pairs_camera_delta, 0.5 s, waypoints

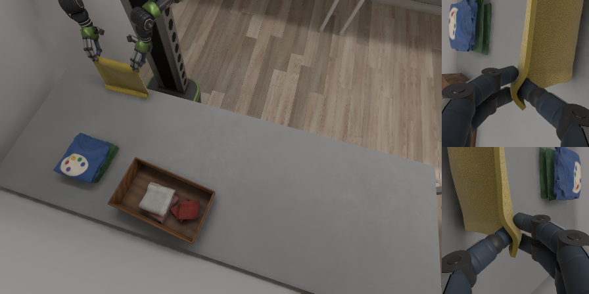R -652 -466 1071, 4 94 34, -19 34 -92, 0, tips 0 -7 147, 12 6 148, -12 5 148. L -431 -403 1051, -45 80 39, 18 -35 92, 0, tips 0 9 146, 12 -5 148, -12 -7 146. Base. Camera 1835, 1 -34 -94

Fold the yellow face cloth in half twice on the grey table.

R: position x=-2 y=-6 z=-42 rotation rx=-2.1 ry=-0.7 rz=+0.2 thumb thumb_x=+0 thumb_y=+15 thumb_z=-7 index index_x=+0 index_y=-12 index_z=-5 middle middle_x=+0 middle_y=-12 middle_z=-5 | L: position x=-2 y=-6 z=-42 rotation rx=-2.1 ry=-0.6 rz=+0.2 thumb thumb_x=+0 thumb_y=-14 thumb_z=-6 index index_x=+0 index_y=+12 index_z=-6 middle middle_x=+0 middle_y=+8 middle_z=-3 | base forward=+0 left=+0 turn_left=+0.0
